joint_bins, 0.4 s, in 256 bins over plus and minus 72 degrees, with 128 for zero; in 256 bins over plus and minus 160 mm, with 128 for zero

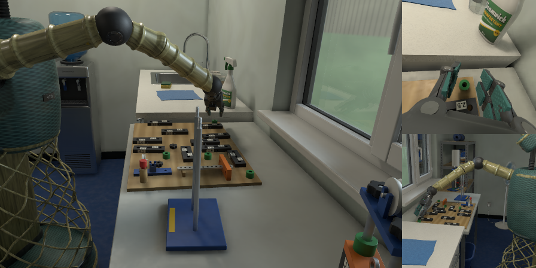R joints 112 -14 45 67 16 -31 98, 779 442 86, -5 74 -67, 100 8 0, 46. Torso joints 620. Base. Camera 1065 -972 494, -23 91 -35, 97 26 4

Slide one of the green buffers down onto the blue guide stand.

122 126 127 125 128 130 126 104 128 128 128 128
